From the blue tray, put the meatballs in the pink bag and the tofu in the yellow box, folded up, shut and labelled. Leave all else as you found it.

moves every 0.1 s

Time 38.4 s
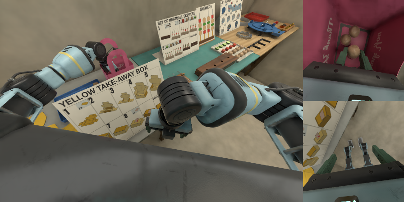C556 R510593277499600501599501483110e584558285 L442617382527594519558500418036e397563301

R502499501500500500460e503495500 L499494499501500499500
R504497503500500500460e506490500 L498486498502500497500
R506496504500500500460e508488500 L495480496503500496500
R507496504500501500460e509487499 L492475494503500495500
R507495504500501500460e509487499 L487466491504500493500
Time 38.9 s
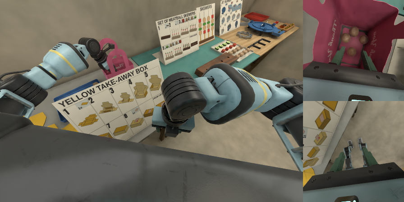C556 R512592278499600501599501483049e588553285 L440609380532592523558500419052e391561298

R508493506500501500460e510485498 L482458488505500493500
R510493507500501500466e512483497 L481453486503500496500
R512491508e513485496 L481450487
R514490509 L472462480
R516489511499501500500 L464475471498499500500
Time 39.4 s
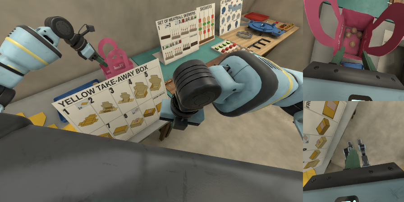C556 R517588281499600501598501482000e594545283 L431586374538588528558501419052e376553289

R517487512e518488491 L470486461495494502500
R519486513500501499500e519478490 L487492456492489505500
R521486514500502499500e518479490 L515498459489484507500
R522486514500502500500 L537502466488480508500
R521486514500501500500 L548504476487478509500
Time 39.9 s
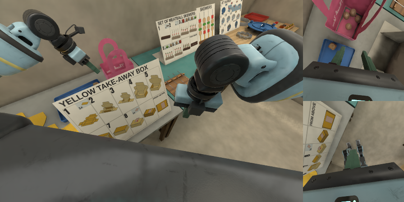C556 R529580289500600500598500479000e604537278 L428581351523595521576496435052e369549282

R519486513500501500500 L551503486487478509500e538500540
R516488512 L552503495487479509500e549498544
R515490510500501500500 L551502502488479508500e554498541
R513492508 L544502505490482507500e548490532
R510493507500501499500 L534502504492487506500e539488523
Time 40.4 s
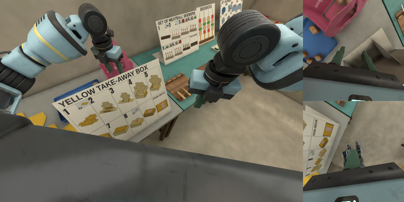C556 R538574295499600500597500477000e610535273 L455582348503600504596499470052e393548302

R505495504 L518499502496493503500e522493512
L506500500
hold
hold
hold
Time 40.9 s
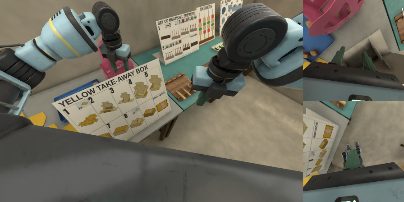C556 R539572296500600500597500477000e611534273 L460582349500600500597500477052e399546305

B500501505
B499502512
B497504521
B496506530
B496507538
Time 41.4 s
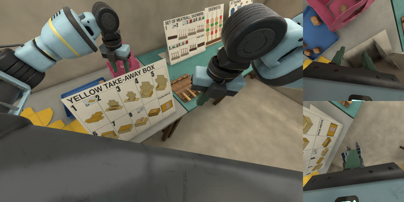C556 R539572296500600500597500477000e610534273 L460582349500600500597500476052e399546305

B495508545
B494510552
B494511559
B493512564
B492513569
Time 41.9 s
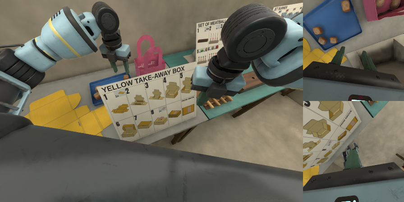C556 R539572296500600500597500477000e611534272 L460582349500600500597500476052e399546305

L500500500 B492514574
B491514577
R500500500 B491514579
B491515580
B491515581
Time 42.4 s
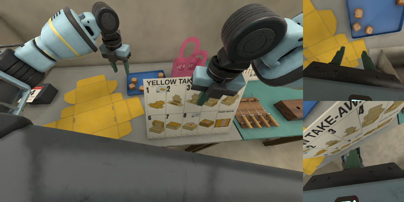C556 R539572296500600500597500477000e607534276 L460582349500600500597500476052e395546302

B491515580
B491514579
B491514576
B491514573
B492513569
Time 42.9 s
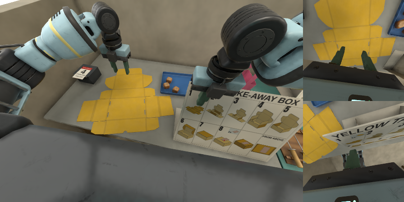C556 R539572296500600500597500477000e611534273 L460582349500600500597500476052e399546305

B493512564
B494510557
B494509551
B495508544
B496507537
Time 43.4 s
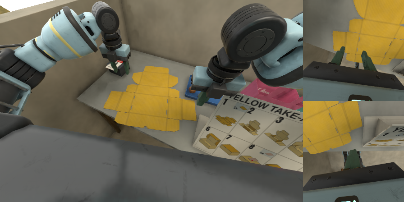C556 R539572296500600500597500477000e611534273 L460582349500600500597500476052e399546305

B497506529
B498504520
B499502511
hold
hold
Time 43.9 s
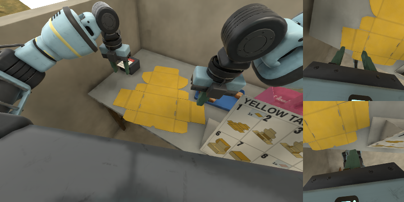C556 R539572296500600500597500477000e611534273 L460582349500600500597500476052e399546305

hold
hold
hold
Re501496499
Re502485497
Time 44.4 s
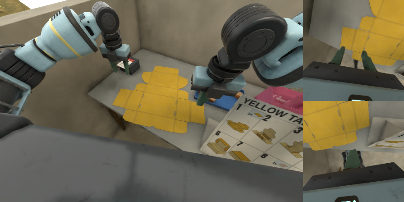C556 R539572296500600500597500477000e611533272 L460582349500600500597500476052e399546305

Re502476495
Re501473494
Re501472493
Re499473494
Re498475493
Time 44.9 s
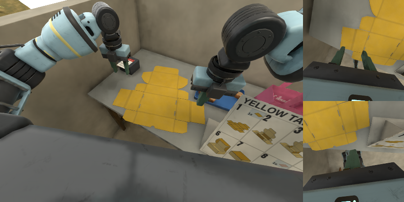C556 R539572296500600500597500477000e611519269 L460582349500600500597500476052e399546305

Re497475493
hold
hold
hold
R501500500
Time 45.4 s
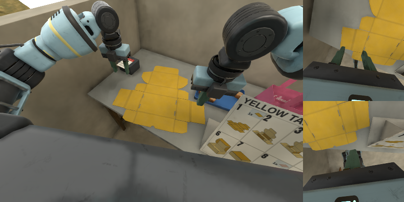C556 R539572296500600500597500477000e610512267 L460582349500600500597500476052e399546305

hold
R501501501 L500501501500500500460
R507510517e501506502 L501508508500500500460
R516523538e499513506 L504517516500500500460
R521530549e499518509 L505522521500500500473
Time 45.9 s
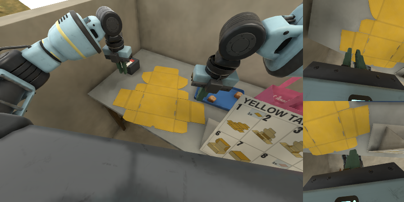C556 R544578307500600500597500477000e611515268 L461587354500600500597500476006e401547306

R522531551 L505523523
R521529550 L504521522
R521530549 L504520520
R521530550e486518514 L504518518
R521529549e483516514 L504516517
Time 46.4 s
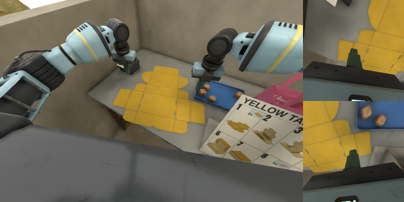C556 R556595334500600499597500477000e606527275 L463598365500600500597500476000e410551309

R518525542 L503514514500499500500
R514521533 L502512511
R508511520 L501507507
R503503508
hold
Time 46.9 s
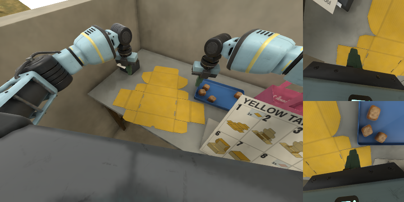C556 R561603346500600500597500477000e599534281 L464602369500600500597500477000e415552310

hold
hold
Re498491501
Re494481502
Re492479502
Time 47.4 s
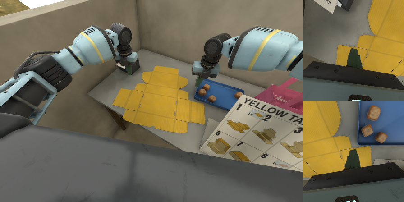C556 R561602346501600500597499477000e598530281 L464602369500600500597500477000e415552310

R499498501500500501500e491478501
R500501500e490481502
Re489480501
R500499500e487481502
Re486482502
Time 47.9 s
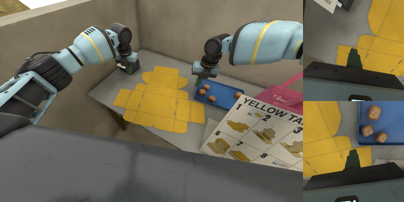C556 R561602346500600500597500477000e592519282 L464602369500600500597500477000e415552310

Re485482502
Re484484502 Le500501500
R501498501e482484502
Re486489501
hold
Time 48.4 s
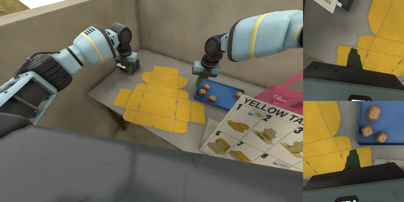C556 R561602346500600500597500477000e584510282 L464602369500600500597500477000e415552310

hold
hold
hold
R502525502e506521506 L502525498
R504549504e511545509 L503550497e502513498
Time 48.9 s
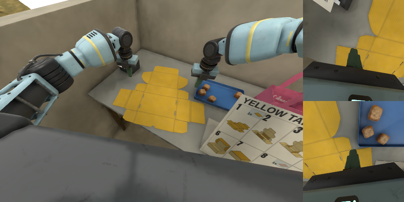C555 R562609347500600500597500477000e584513284 L465610368500600500597500477000e416554310

R503554503e511549508 L503555498e504522495
R501540503e507538504 L502539501
R499532499e505531502 L500532498
R500523499e504524501 L500522499
R500516500e503517500 L500517499
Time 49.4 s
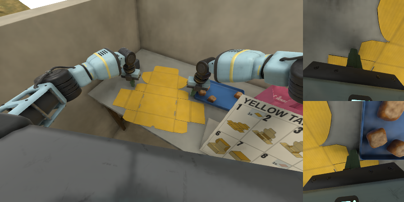C556 R562628347500600500597500477000e588534286 L465628368500600500597500477000e418563308

R500512500e501512500 L500512500
R500506500e500506500 L499506500
Re500502500
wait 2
R500504500 L499504500
R500505500 L499505500
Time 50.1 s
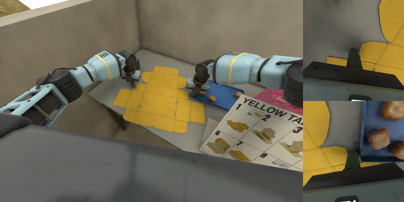C556 R562630348500600500597500477000e588537286 L465630368500600500597500477000e419564308

R500506499e495503499 L499506500e505498497
Re491502498 Le510493494
Re487502497 Le513490493
Re486503496 Le516489492
R500505500e485504495 L500505500e518488492
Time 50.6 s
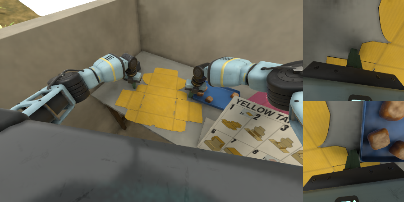C555 R563638353500600501597500477000e585545290 L466638373500600500597500477000e425568310

R500504500e486504495 L500504500e517489492
R500503500e489503496 L500503501500501500500e514492494
Re493502497 Le508496496
hold
hold
